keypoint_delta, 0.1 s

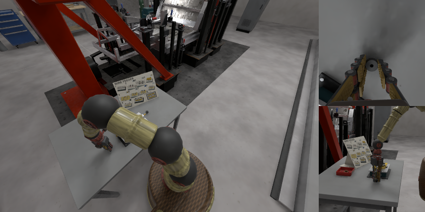R -406 894 296, 0 100 -1, -100 0 5, 25. Base. Camera 923, 0 77 64, 100 -1 0

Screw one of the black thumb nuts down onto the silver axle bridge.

R502466503494500502508500498 B500500500
